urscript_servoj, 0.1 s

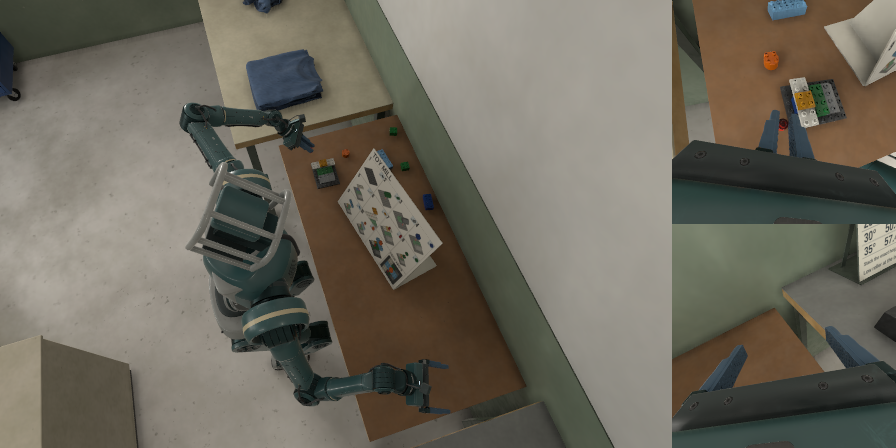R joints 2 27 33 124 -157 76 6, 455 -504 189, 81 -33 -48, -37 -93 1, 110. L joints 67 113 -97 107 -47 32 -64, 333 509 82, 58 -30 -76, -45 -90 1, 14. Torso joints 355. Base. Camera 147 -514 1503, 12 42 -90, 95 -30 -2
servoj([0.0411, 0.4680, 0.5798, 2.1722, -2.7370, 1.3347, 0.0982]) # right
rq_move(0) # right
servoj([1.1674, 1.9714, -1.6924, 1.8758, -0.8230, 0.5543, -1.1096]) # left
rq_move(222) # left
set_torso([0.355])
set_base([0.000, 0.000, 0.0000])

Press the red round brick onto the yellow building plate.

servoj([0.9857, 2.0218, -1.5865, 2.0306, -0.9614, 0.3436, -0.8188]) # left
rq_move(255) # left
